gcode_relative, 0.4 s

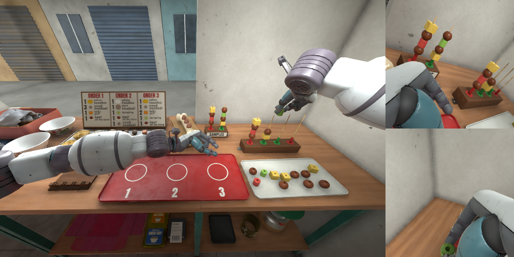R 815 -285 260, 47 18 -87, 35 -94 0, 6, tips 21 38 153, 24 74 155, 9 56 79. L 681 -5 106, -7 -89 -44, -100 6 3, 16, tips 21 -32 153, 23 -83 155, 8 -54 92. Base. Head 10 34. Camera 241 16 507, 82 14 -56, 17 -98 0

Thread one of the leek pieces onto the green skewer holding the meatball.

T1 G91 G1 X8.8 Y3.1 Z-0.4 A0.0 B0.0 C0.0 S0.0
T2 G91 G1 X0.0 Y0.0 Z0.0 A0.0 B0.0 C0.0 S16.0
